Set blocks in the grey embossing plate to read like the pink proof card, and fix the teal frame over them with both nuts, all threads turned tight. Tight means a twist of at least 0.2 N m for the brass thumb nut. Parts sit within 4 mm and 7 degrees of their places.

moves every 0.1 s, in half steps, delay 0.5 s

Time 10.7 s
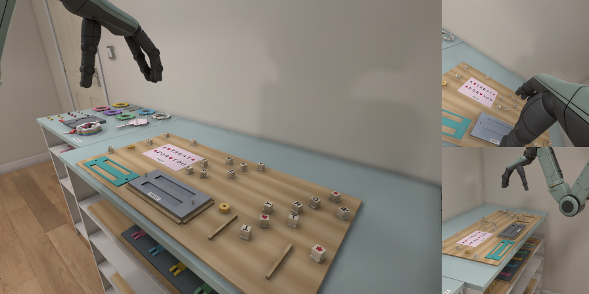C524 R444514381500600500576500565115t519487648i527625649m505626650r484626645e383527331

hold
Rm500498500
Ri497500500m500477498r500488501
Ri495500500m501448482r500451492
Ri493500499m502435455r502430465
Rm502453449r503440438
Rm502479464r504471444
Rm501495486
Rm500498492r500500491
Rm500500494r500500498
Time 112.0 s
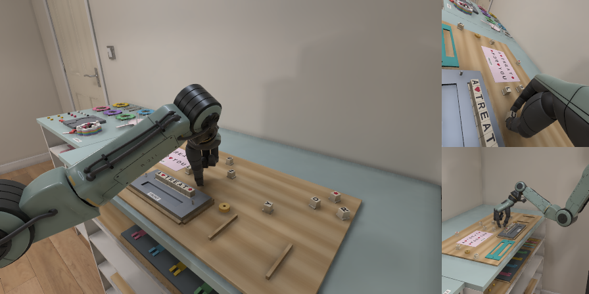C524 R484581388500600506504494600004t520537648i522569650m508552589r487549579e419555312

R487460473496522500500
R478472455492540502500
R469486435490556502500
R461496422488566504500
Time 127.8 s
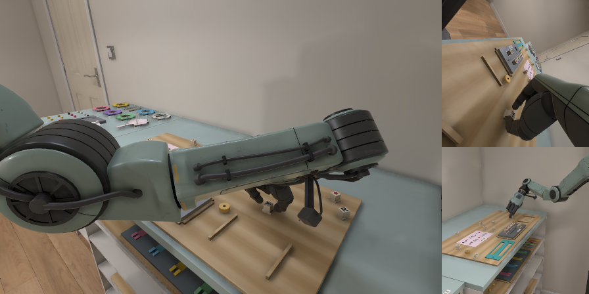C524 R525581357520590538421492560014t520533649i521580651m508552590r487549580e456531304

Rt500504500i501493500
Rt500501500i500497499
Rt500502499i500495498m500500498r500500498
R502500500m500500496r500500497
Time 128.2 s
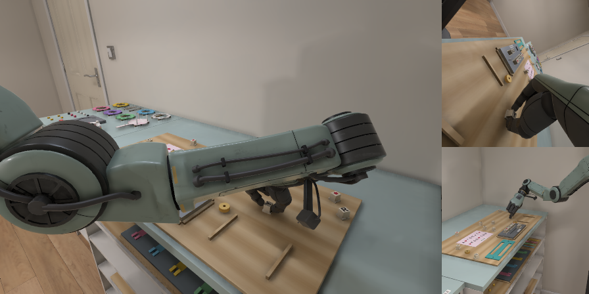C524 R525581357520590538421492560006t520538649i521573651m508553590r487549580e456531304

R502490500t500504499i500497499r500500496
R500478500t500503499m500500497
R494464500500502500500
R490456502500508500500
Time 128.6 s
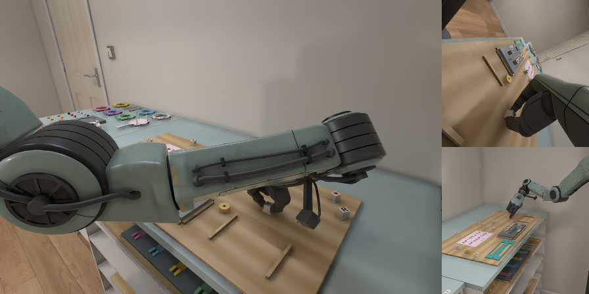C524 R525581357520590538421492560004t519538649i521570651m508553589r487549579e456531304

R478464505498518498500
R466478509498526498500m500500499r500501499
R460486510498528500500
R456492510498532500500
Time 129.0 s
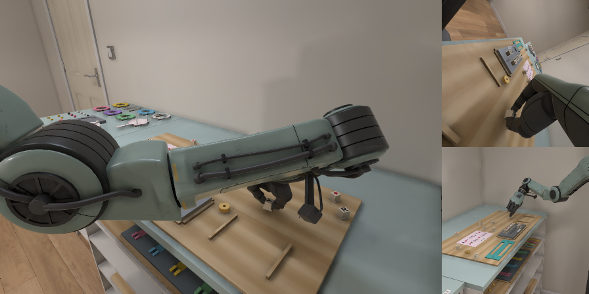C524 R524576357520590538421492561004t519538649i521569651m508553585r487549576e456531304

R450498510498538498500
R447502512500540498500
R445500514498542498500
R437500516496546498500
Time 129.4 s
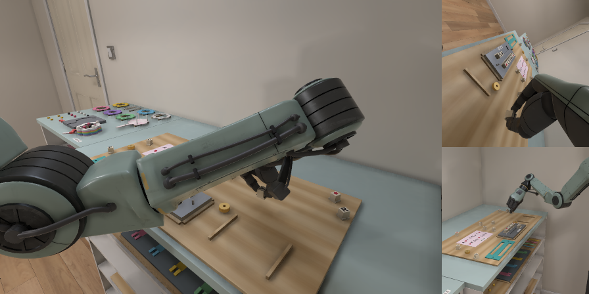C524 R518570358527591532433494574004t519538648i521569651m508553584r487549575e446541303

R431502517496552498500
R429502517496556498500
R429500517496556500500
R429500517496556500500
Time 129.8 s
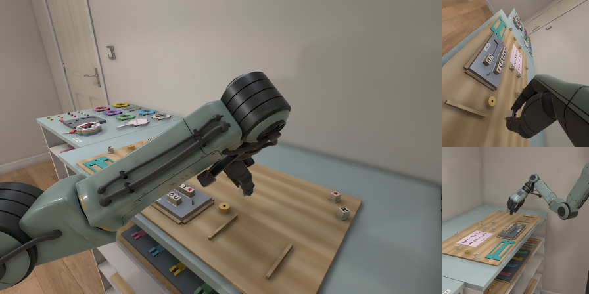C524 R507570360537591520459497591004t519538648i521569651m508553584r487550575e427552302

R431500519496556500500
R433500517496554500500
R435500516496554500500
R437502516498554502500
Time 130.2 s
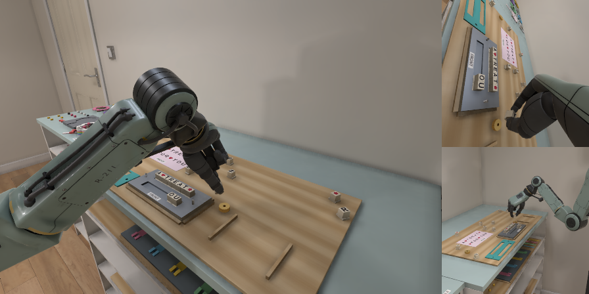C524 R492570363542591500500500600004t519538648i521569651m508553584r487550575e406560302

R437504518498554502500
R449512514496542502500
R470524509496526502500
R486528503498514502500
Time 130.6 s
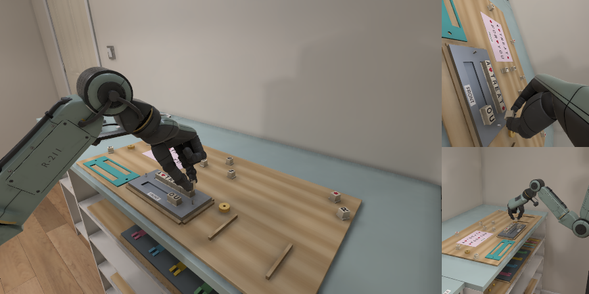C524 R476570366538590479541503591004t519538648i521569651m508553584r487550575e393563300

R496522500
R500512498
R500504498
hold
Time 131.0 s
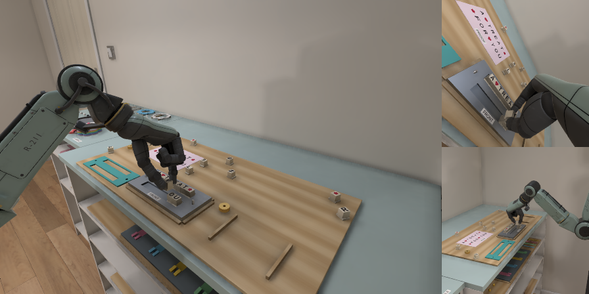C524 R465573368528590467568506574004t519538648i521569651m508553584r487550575e390563302

R500500500
hold
R502504500
R502508500500502500500
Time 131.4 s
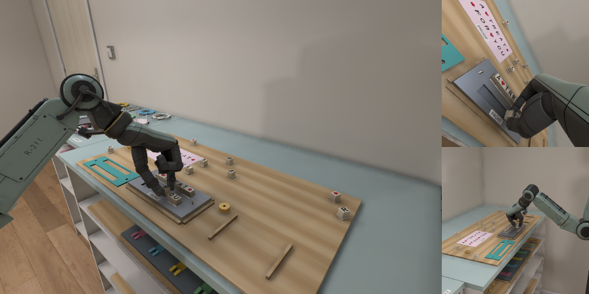C524 R464576368527590466569506572004t519538648i521569651m508553584r487550575e389563301

R504508500t501504499m500500499
R506504502
R506502502502500498500
R502504498506500494500
R498504494508500492500
R498502494508500492500
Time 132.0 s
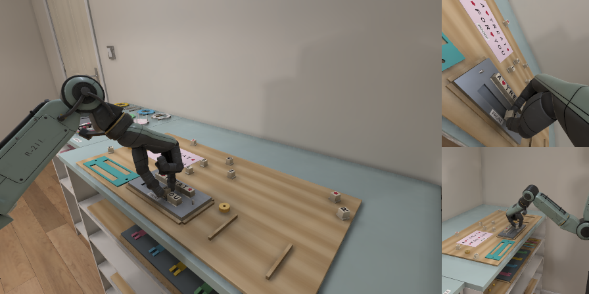C524 R465577368527590466570506572004t519538648i521569651m508553584r487550575e389563301

R498502496
R500500498502500498500
R500500500
hold
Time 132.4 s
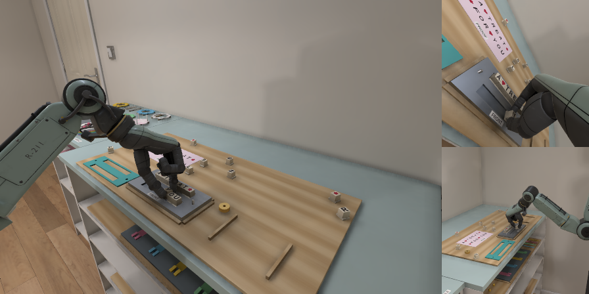C524 R466578368529590468570502572004t520538648i521569650m508553583r487550575e387563298

Rt501503499
Rt500501500i500499500
Rt500499500i500501500
hold
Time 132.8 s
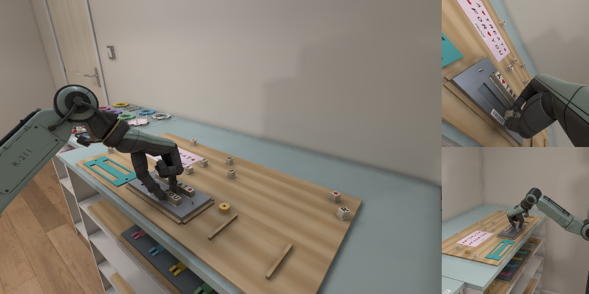C524 R466578368532590471570498572004t520538648i521570651m508553583r487550575e386564296

Rt500499500i500501500
Rt500499500i500501500
Rt500498500i500502500
Rt500496500i499505500
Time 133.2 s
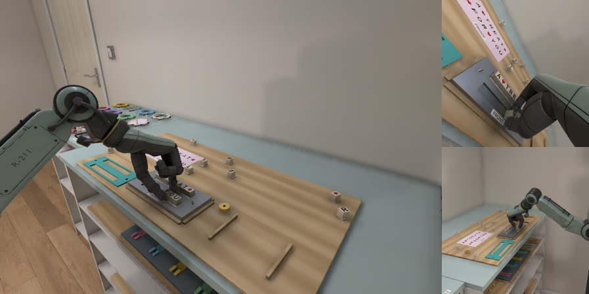C524 R466578368532590471570498572005t520538648i521570651m508553583r487550575e386564296

Rt500497500
Rt500499500i499504500m500500502r500500501
Rt500502500r500499503
R500494500t500499500i499505500m500500503
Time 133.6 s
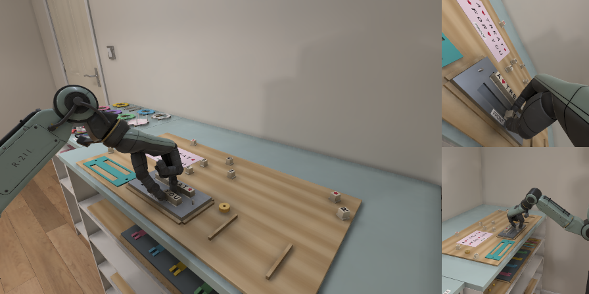C524 R465578368532590471570498572007t520536648i521571651m508553583r487550575e386564296

R500484500t500499500i499506499m500500503r500499503
R502474510t500499500i500504499r500500502
R503468524502498502500i500501500m500500502r500500502
R504474550506494506500m500500502
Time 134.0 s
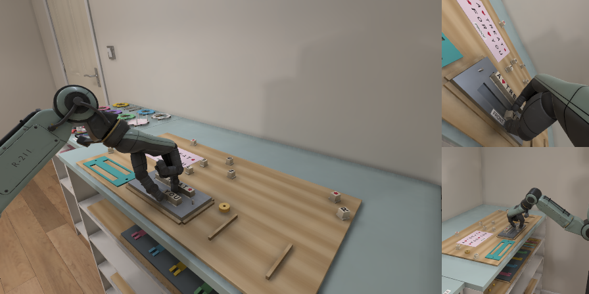C524 R465578368532590471570498572011t519533648i521575650m508553584r487550575e386564296

R507488576510492508500
R510496598512490510500
R512498611512488510500
R512498615512488512500
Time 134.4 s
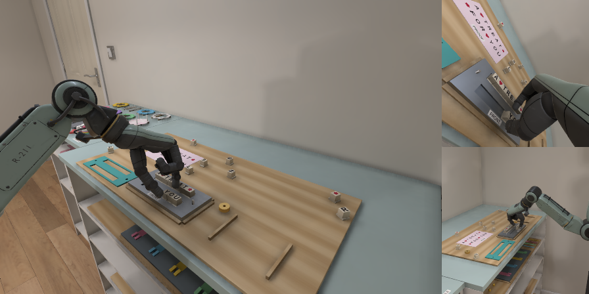C524 R466574369532590472570498572014t519533649i520580650m508553588r487549579e388563300

R509500616514488513500
R511498619516488513500
R511498617514486513500
R511498617514486513500
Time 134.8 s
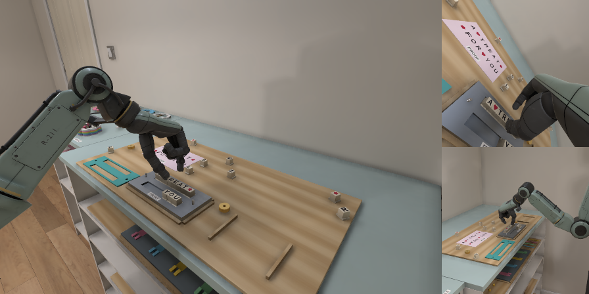C524 R467572388527594480565497576014t519533648i520580650m508553589r487549580e397560313

R509500616513488515500
R510500614513488515500
R512500613514488513500
R510506598512490510500
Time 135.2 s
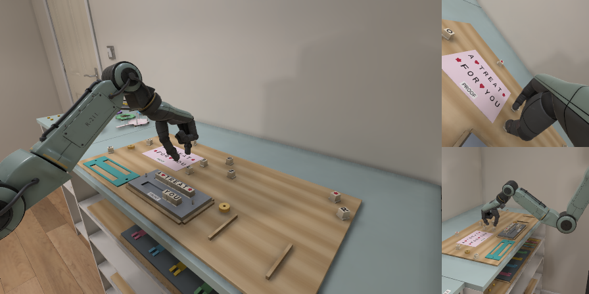C524 R470572414519598490558497581014t519533648i520580650m508553589r487549580e406553329

R507514576510492508500
R504518546508494506500
R503516520
R502512504
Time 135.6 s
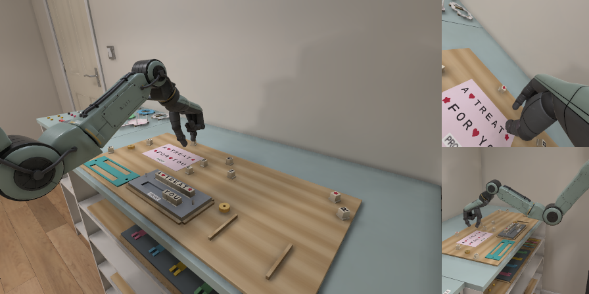C524 R472572440509600499550496586014t519533648i520580650m508553589r487549580e415542345

hold
hold
R500502500
R500510504
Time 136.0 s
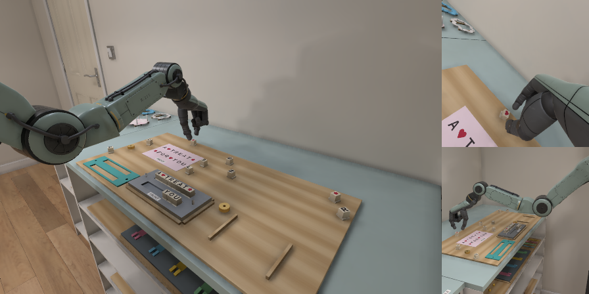C524 R473575455502600504546495589014t519533648i520580650m508553589r487549580e419535351

R498518508
R496520508
R498518504
R500512500
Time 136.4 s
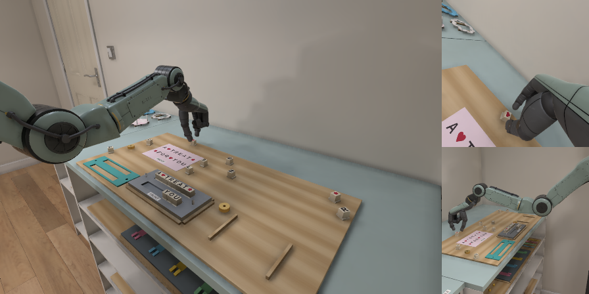C524 R473576456503600505546494589014t519533648i520580650m508553589r487549580e418536351

R500508500t500501500i500498500
Rt500504500i500494500
hold
Rt500504500i501494500
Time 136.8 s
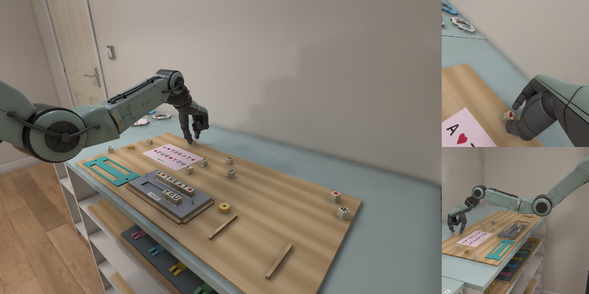C524 R472580457503600505546494589014t519533648i520580650m508553589r487549580e418535352

Rt500504500i501494500
Ri501494500
Rt500500499i500498499
Rt500502499i500496498m500499498r500500498
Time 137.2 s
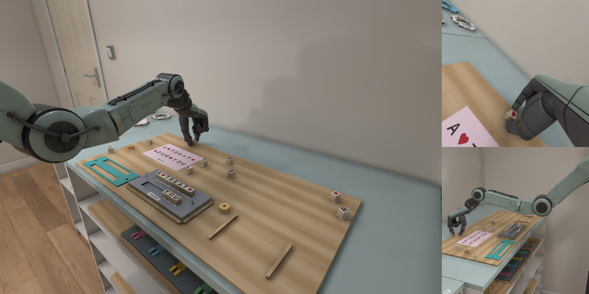C524 R472581457503600505546494589010t520535648i521576650m508553589r487549580e418535351

Rm500499496r500500497
R500496500500502500500t500505499r500500496
R500492500500504500500m500500497
R500492500502516500500
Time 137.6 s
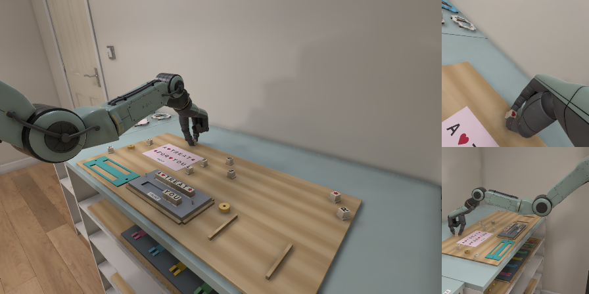C524 R472581457503600505546494589005t520538649i521572651m508553589r487549580e418535351

R500496500500532500500
R498500500500546500500
R498500500500554500500
R498500500498558500500
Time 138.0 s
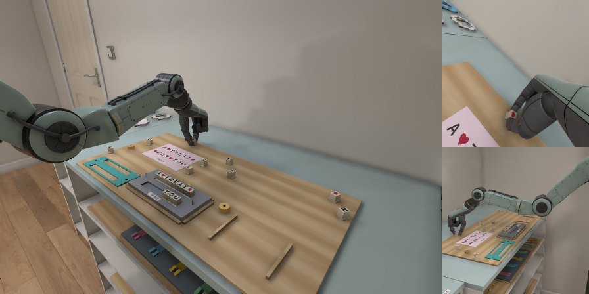C524 R472581457503600505547494588005t519537648i521571650m508552586r487549576e418535352

R498500500498560500500t501504500i501496500m500500498r500501499
R498500502500552498500
R500502500500534498500
R500502500498516498500
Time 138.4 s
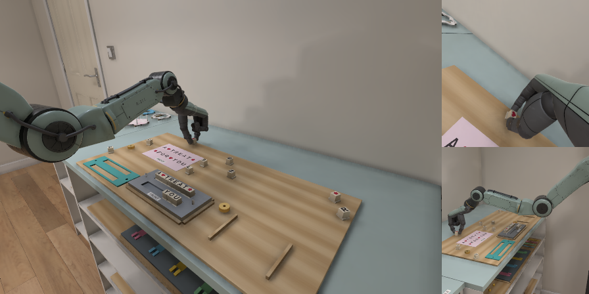C524 R472580457504600505569494572005t519538648i521571650m508552585r487549575e414535354

R500506500498506500500
R500504500t500502499i500498499
Rt500501500i500499500
Rt500499500i500501500
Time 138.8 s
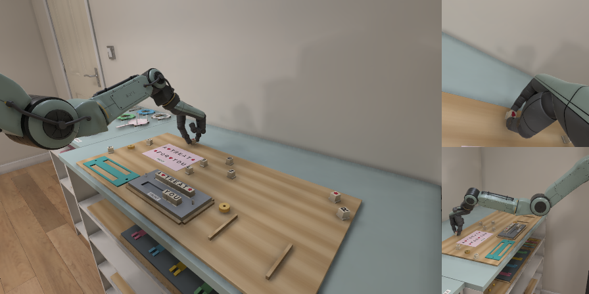C524 R472580457505600503592494539005t520538649i522571651m508552583r487550574e411531360

hold
Rt500499500i500501500
Rt500498500i500501500
Rt500495500i499505500
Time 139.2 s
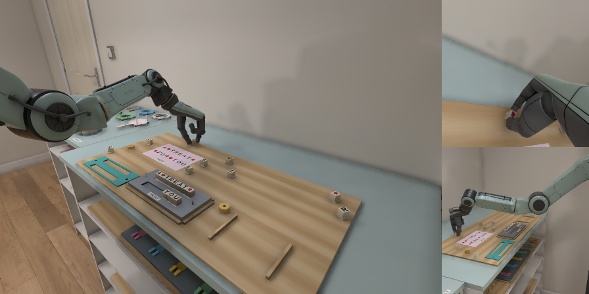C524 R472581457505600502594494535005t520538649i522571651m508552583r487550574e410530361

Rt500493500i499509499m500500503r500499502
Rt500495500r500499504
Rt500498500i499504500r500499504
Rt500501500i499501500m500500503r500500503
hold
R500498500500492500500m500500503r500500501
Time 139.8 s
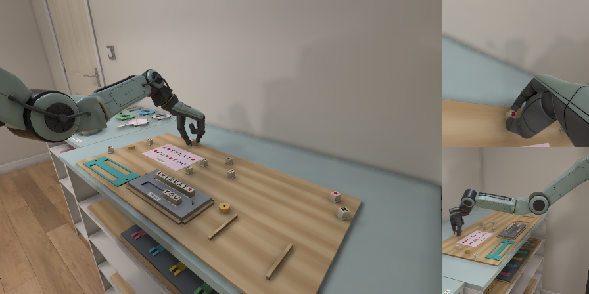C524 R472581457505600502594494535011t519534649i521575651m508552583r487550574e410530361

R500496500500474500500
R502498498500458500500
R502498498500448500500
R502500498500442500500
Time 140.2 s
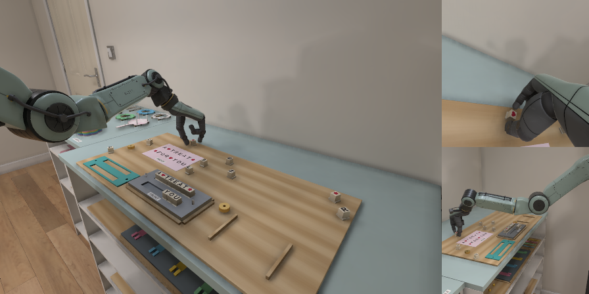C524 R472581457505600502594494535017t519531649i520581650m508552587r487549579e410530361

R500500500502440500500
R500500500502442502500
R502500500500442502500
R502500500500440500500
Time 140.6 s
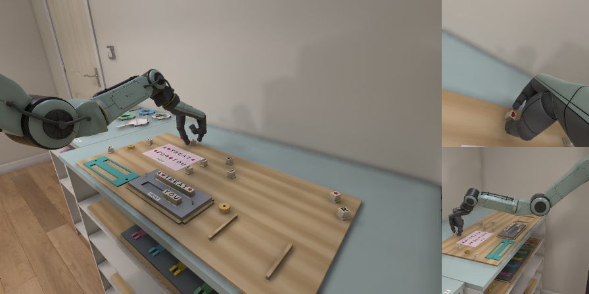C524 R472581457505600503583494556016t519531649i520581650m508552589r487548579e412534356

R500498500502440502500
R500498500502440502500
R502500500500442502500
R502500500500442502500
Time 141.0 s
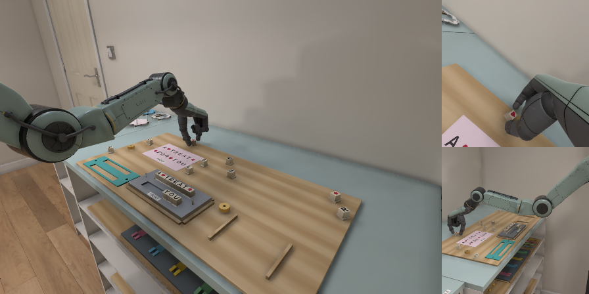C524 R472581457503600505550494586016t519531649i520581650m508552589r487548579e418535352

R500498500500446502500
R500498500500456502500
R498498500500468502500
R500498498500482500500
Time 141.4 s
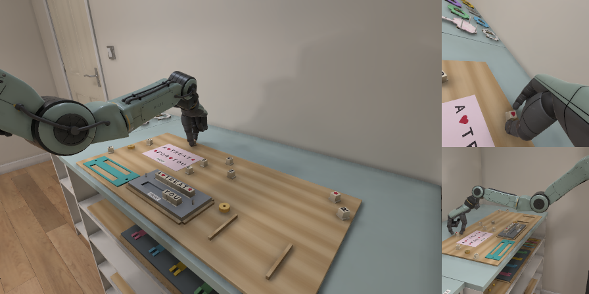C524 R472581457501600506507494600016t519531649i520581650m508552589r487548579e427528354

hold
hold
hold
R498502500
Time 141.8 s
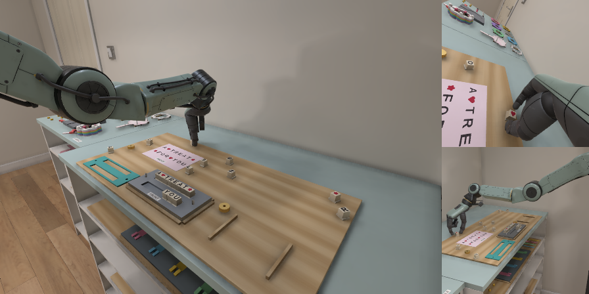C524 R472581458498600506470494595016t519531649i520581650m508552589r487548579e436514360

R498502500500502502500t500503500i500497500
Rt500506500i501494500
Rt500506500
Rt500506500i501494500
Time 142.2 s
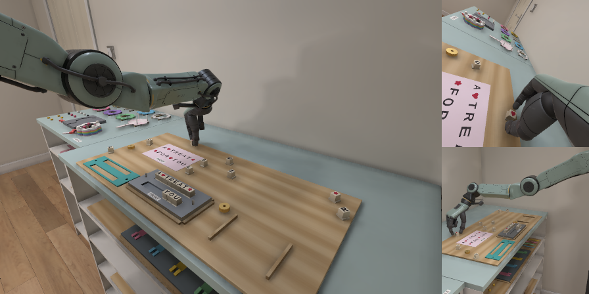C524 R472581458498600506465494593016t519531649i520581650m508552589r487548579e437512360

Rt500506500i501494500
Rt500505500i500494500
Rt500506500i501494500
Rt500504499i500496499m500500499r500500499
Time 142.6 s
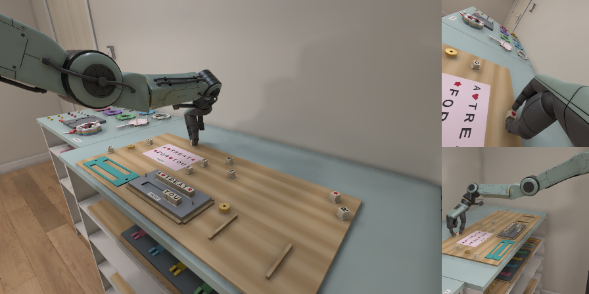C524 R472581458497600506466494594009t520536649i521576650m508552589r487548579e437513360

Rt500504498m500500497r500500497
R500492498m500500496
R500478498r500500497
R498462496500502500500
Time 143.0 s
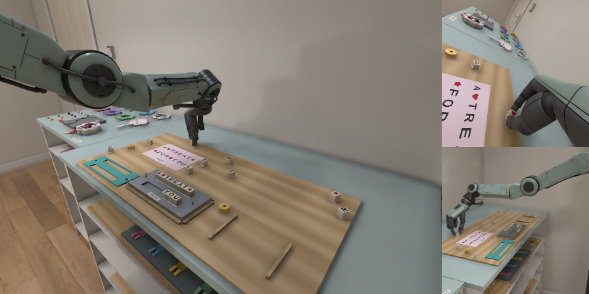C524 R472581458497600506466494594003t519540650i521572651m508552589r487548579e437513360

R496456488498504500500m500500498r500501498
R497466476498508500500
R495480464498514500500
R496486458498516500500
R494490452498518500500
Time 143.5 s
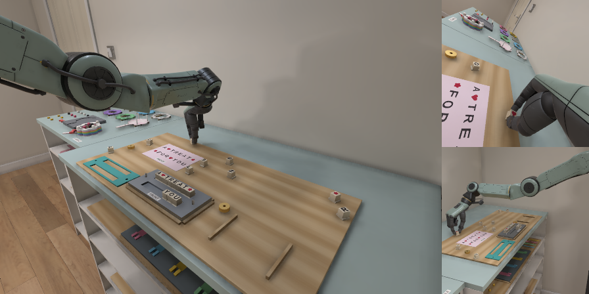C524 R472577457498600506466494594003t519540649i521572651m508552585r487549576e436515359

R492496444496522500500
R490502438496524500500
R493502434496524500500
R491502424496528500500
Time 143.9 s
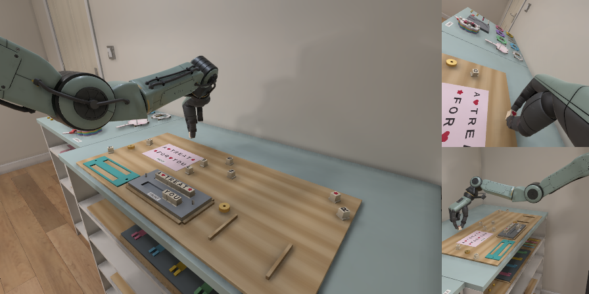C524 R471571451498600505474495596003t519540649i521572651m508552584r487549575e431526352

R489502412494534500500
R488502401494538500500
R488500391494540502500
R487502383492544502500
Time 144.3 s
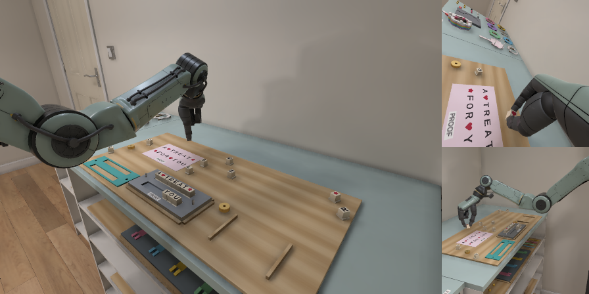C524 R470570438500600503491497600003t519540649i521572651m508552584r487549575e425539342

R487502381492544502500
R487502383492544504500
R489502383492544504500
R490504390492542504500
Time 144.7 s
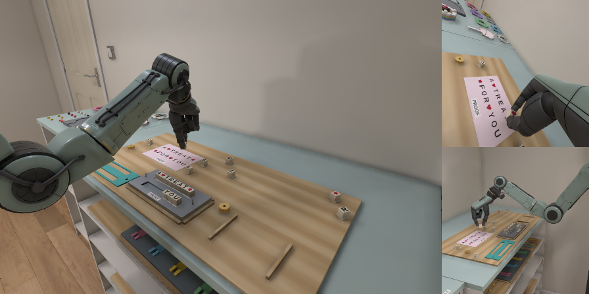C524 R467570418501600501518499598003t519540649i521572651m508552584r487549575e414552327

R490508404492538504500
R493516428494528502500
R496526456496516502500
R499528478496508502500
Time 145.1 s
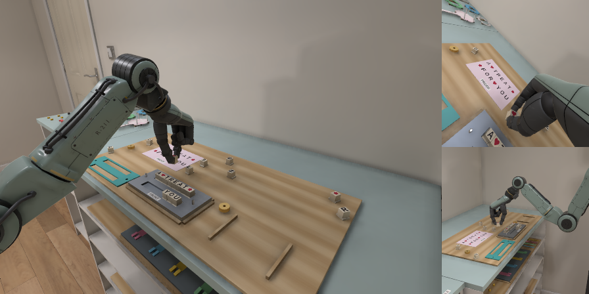C524 R464570392498600497550503587003t519540649i521572651m508552584r487549575e403559312

R500524492
R500514498
R500506500
hold
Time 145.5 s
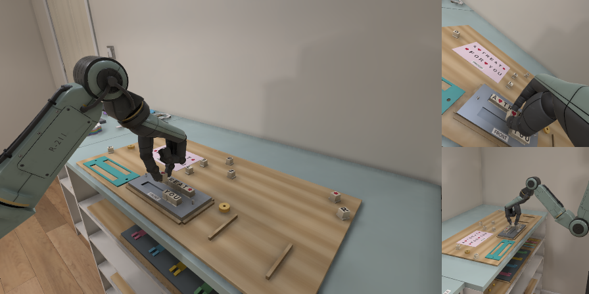C524 R462572373496600495569507572003t519540649i521572651m508552584r487549575e395562302

hold
hold
R500502498502500498500
R502506496504502496500
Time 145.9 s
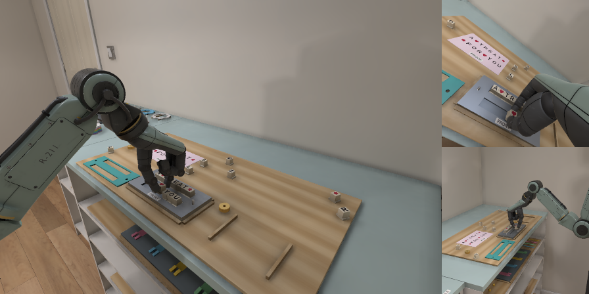C524 R462576371495600493571508570003t519540649i521572651m508552584r487549575e393563301

R504506498504502498500
R506502502504500498500
R504504500504500496500
R500504496508500492500
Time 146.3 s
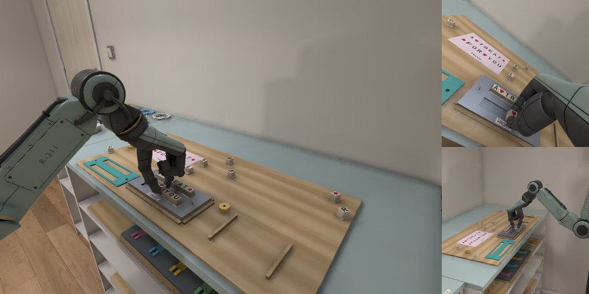C524 R462576371495600494571508570003t519540649i521572651m508552584r487549575e393563300

R498504494508500492500
R498502494506500494500
R500502496504500496500
hold
